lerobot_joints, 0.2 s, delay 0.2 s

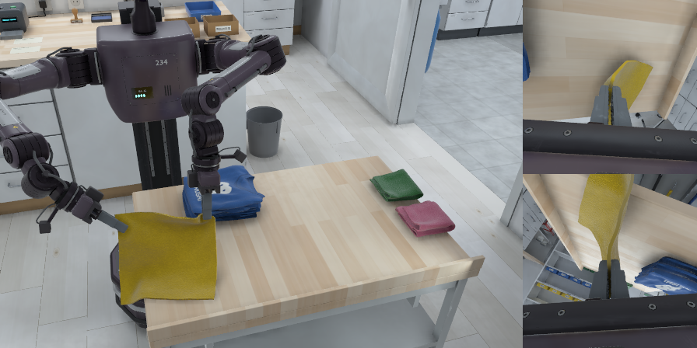R joints 103 49 -110 81 -35 39 33, 627 -139 953, 19 74 -65, -89 -15 -43, 3. L joints 111 18 -109 75 -70 12 59, 623 68 946, 25 -9 -96, 97 2 25, 3. Torso joints 643. Base. Camera 1563 -74 1713, -79 24 -56, 28 96 2
{"right_j1.pos": 103.0, "right_j2.pos": 48.5, "right_j3.pos": -110.4, "right_j4.pos": 81.3, "right_j5.pos": -35.5, "right_j6.pos": 38.7, "right_j7.pos": 32.6, "right_grip.pos": 3, "left_j1.pos": 110.6, "left_j2.pos": 18.0, "left_j3.pos": -108.9, "left_j4.pos": 74.9, "left_j5.pos": -70.4, "left_j6.pos": 12.5, "left_j7.pos": 59.3, "left_grip.pos": 3, "t1.pos": 643.1, "forward.pos": 0.0, "left.pos": 0.0, "turn_left.pos": 0.0}

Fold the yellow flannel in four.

{"right_j1.pos": 102.8, "right_j2.pos": 48.4, "right_j3.pos": -109.7, "right_j4.pos": 80.9, "right_j5.pos": -37.0, "right_j6.pos": 39.7, "right_j7.pos": 35.3, "right_grip.pos": 0, "left_j1.pos": 111.3, "left_j2.pos": 19.2, "left_j3.pos": -108.9, "left_j4.pos": 76.0, "left_j5.pos": -70.3, "left_j6.pos": 12.4, "left_j7.pos": 57.5, "left_grip.pos": 0, "t1.pos": 643.2, "forward.pos": 0.0, "left.pos": 0.0, "turn_left.pos": 0.0}
